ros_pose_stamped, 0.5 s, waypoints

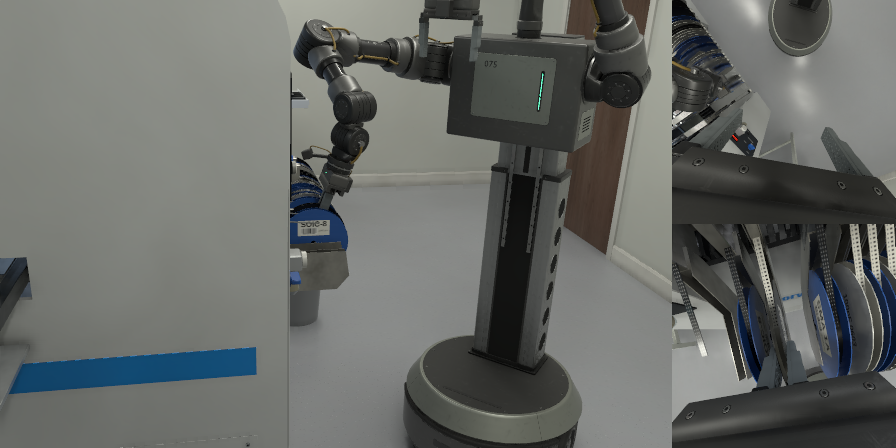R 533 -320 863, 24 -24 -94, -71 -70 0, 9. L 456 -37 1276, 0 0 -100, 0 100 0, 110. Camera 1847 614 1416, -78 -53 -34, -57 82 3
right_pose: {position: {x: 0.5328, y: -0.3200, z: 0.8627}, orientation: {x: 0.909, y: -0.378, z: 0.159, w: 0.067}}
right_gripper: {position: 0.0094}
left_pose: {position: {x: 0.4560, y: -0.0373, z: 1.2760}, orientation: {x: 0.000, y: -1.000, z: 0.000, w: 0.000}}
left_gripper: {position: 0.1100}

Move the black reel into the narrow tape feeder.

right_pose: {position: {x: 0.5338, y: -0.3202, z: 0.8585}, orientation: {x: 0.909, y: -0.378, z: 0.160, w: 0.067}}
right_gripper: {position: 0.0073}
left_pose: {position: {x: 0.4557, y: -0.0375, z: 1.2762}, orientation: {x: 0.000, y: -1.000, z: 0.000, w: 0.000}}
